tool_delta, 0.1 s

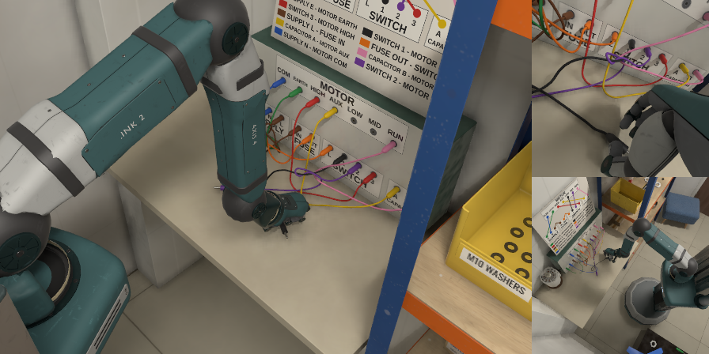R 46 905 796, -10 96 26, 90 -2 44, 11, tips 17 28 106, 17 66 108, 6 43 74. Base. Camera 1717, 1 70 72, 100 -1 0

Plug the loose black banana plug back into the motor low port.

R497500514499507510501t500500500i500500500m500500500 B500500500
